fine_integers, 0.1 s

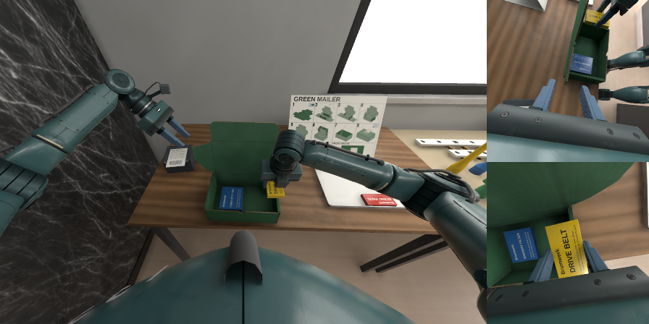R 440 -103 129, 24 0 -97, 0 -100 0, 53. L 542 201 238, -6 -60 -80, -100 6 3, 46. Base. Head 0 45. Camera 111 0 565, 71 0 -71, 0 -100 0
44022,-10320,12889,31156,-28,3781,5332,54239,20091,23810,17891,-18832,5691,4576,0,0,0,-5,7871

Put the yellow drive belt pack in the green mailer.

44124,-6618,12189,31181,-725,3783,4862,54235,20071,23800,17888,-18830,5695,4576,7,0,1,14,7862
